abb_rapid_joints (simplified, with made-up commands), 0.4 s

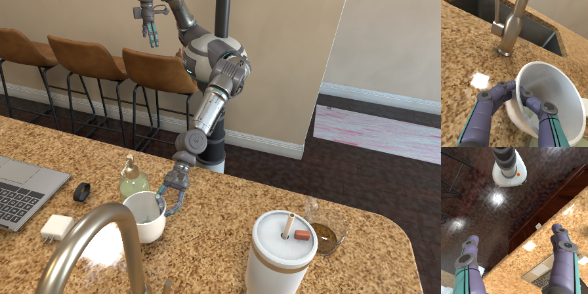R joints 155 -9 55 59 -16 -98 -38, 273 41 1211, 0 0 -100, 0 100 0, 83, tips 0 -50 96, 8 49 97, -8 49 97. L joints 127 46 -9 55 113 8 -20, 438 579 1021, 63 55 -55, 76 -58 28, 0, tips 0 5 95, 8 -2 95, -8 -5 97. Torso joints 341. Camera 578 1016 1568, -42 -67 -62, -87 49 6
T_ROB_R: MoveAbsJ [154.6,-9.4,54.8,59.1,-15.6,-98.1,-38.5], v10, fine, tool0;
T_ROB_R: g_MoveTo 83.2;
T_ROB_R: Set_thumb [0.0,-49.8,96.1];
T_ROB_R: Set_index [7.6,49.0,96.9];
T_ROB_R: Set_middle [-7.6,49.0,96.9];
T_ROB_L: MoveAbsJ [126.6,46.4,-8.8,55.4,113.0,7.9,-19.9], v10, fine, tool0;
T_ROB_L: g_MoveTo 0.0;
T_ROB_L: Set_thumb [0.0,5.4,94.9];
T_ROB_L: Set_index [7.6,-1.8,95.3];
T_ROB_L: Set_middle [-7.6,-5.2,96.5];
Set_torso [341.4];

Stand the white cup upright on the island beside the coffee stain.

T_ROB_R: MoveAbsJ [154.7,-9.3,54.8,59.4,-15.6,-97.9,-38.4], v10, fine, tool0;
T_ROB_L: MoveAbsJ [135.8,31.4,-45.3,83.3,127.7,-20.4,-13.3], v400, fine, tool0;
T_ROB_L: Set_thumb [0.0,-25.6,61.9];
T_ROB_L: Set_index [7.6,23.0,73.7];
T_ROB_L: Set_middle [-7.6,25.9,71.2];
